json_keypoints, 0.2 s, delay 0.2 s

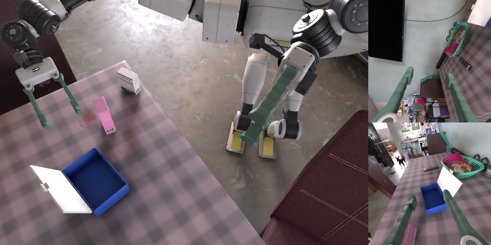R 652 -659 201, 64 63 -43, 70 -72 0, 75. L 729 -165 422, 90 -40 -17, -19 0 -98, 90. Camera 1040 -232 880, -54 -11 -84, -20 98 0
{"right": {"points": [574.8, -734.3, 253.4, 618.8, -624.6, 201.6, 685.3, -692.7, 201.2]}, "left": {"points": [621.2, -117.1, 442.2, 719.0, -165.4, 368.0, 739.3, -165.4, 475.7]}}

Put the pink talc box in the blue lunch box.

{"right": {"points": [498.3, -698.7, 264.8, 534.9, -598.4, 192.2, 599.1, -668.7, 189.8]}, "left": {"points": [621.5, -117.7, 442.2, 719.3, -165.9, 368.0, 739.6, -165.9, 475.7]}}
